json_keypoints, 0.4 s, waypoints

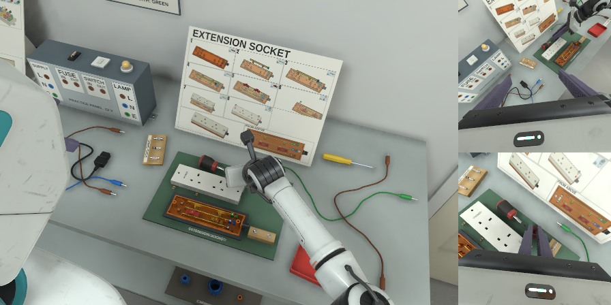R 606 -140 24, 50 34 -80, 56 -83 0, 11. L 413 204 266, 52 -39 -76, -61 -80 0, 128. Camera 51 -293 821, 59 21 -78, 36 -93 3
{"right": {"points": [545.9, -180.5, 120.1, 597.1, -127.1, 24.3, 614.7, -153.2, 24.4]}, "left": {"points": [350.9, 250.1, 357.2, 368.0, 144.7, 265.2, 457.6, 262.5, 265.9]}}

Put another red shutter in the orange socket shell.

{"right": {"points": [544.9, -180.6, 145.7, 599.1, -131.5, 50.0, 610.4, -148.0, 50.0]}}
